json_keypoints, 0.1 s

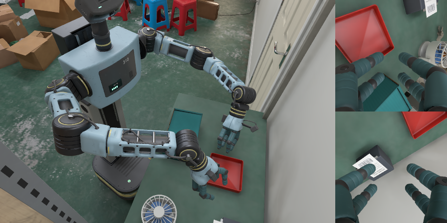R 671 -143 226, 47 15 -87, 18 95 27, 45, tips 19 -31 131, 19 31 131, -19 31 131, -19 -31 131. L 629 55 168, 14 -58 -80, -10 -81 57, 21, tips 19 19 131, 19 -19 131, -19 -19 131, -19 19 131. Base. Camera 703 -455 911, -38 53 -76, 80 60 1
{"right": {"points": [615.1, -162.0, 330.4, 665.1, -174.5, 217.2, 677.0, -112.5, 234.5], "thumb": [18.9, -30.7, 130.9], "index": [18.6, 31.0, 130.9], "middle": [-18.6, 31.1, 131.4], "ring": [-18.6, -31.4, 131.3]}, "left": {"points": [612.0, 124.5, 263.9, 626.5, 38.1, 179.4, 630.7, 71.6, 155.9], "thumb": [18.6, 18.6, 130.9], "index": [18.6, -18.7, 131.1], "middle": [-18.6, -18.8, 131.0], "ring": [-18.6, 19.0, 131.1]}, "base": [0.0, 0.0, 0.000]}

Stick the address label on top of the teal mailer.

{"right": {"points": [635.0, -213.5, 285.5, 687.7, -213.7, 172.8, 718.5, -166.7, 206.0], "thumb": [18.9, -31.2, 131.0], "index": [18.6, 30.6, 131.2], "middle": [-18.6, 31.0, 131.5], "ring": [-18.6, -31.7, 131.6]}, "left": {"points": [612.1, 124.4, 264.0, 626.6, 37.7, 179.6, 630.9, 71.6, 155.8], "thumb": [18.6, 18.9, 131.0], "index": [18.6, -19.0, 131.2], "middle": [-18.6, -19.1, 131.1], "ring": [-18.6, 19.4, 131.2]}, "base": [-0.1, -0.2, 0.000]}
